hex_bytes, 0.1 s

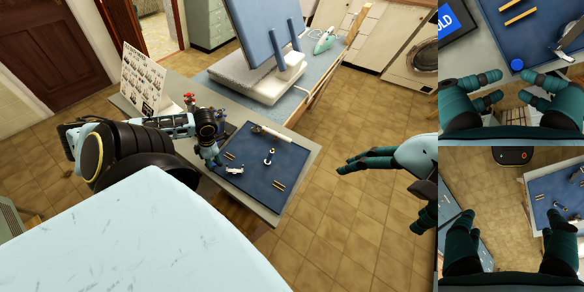R 302 301 121, 0 100 0, -59 0 81, 112, tips 19 -66 131, 19 66 131, -19 66 131, -19 -66 131. L -42 591 360, 0 100 0, 51 0 -86, 23, tips 19 20 109, 19 -19 109, -19 -19 109, -19 19 109. Base. Head 54 53. Camera 633, 0 80 59, 100 0 0

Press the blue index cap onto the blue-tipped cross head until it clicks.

8008008008008008000008008008008008008008008008008008008007F980B80A8097FC80BCB0800800800800800800800800800800800800800800800800800
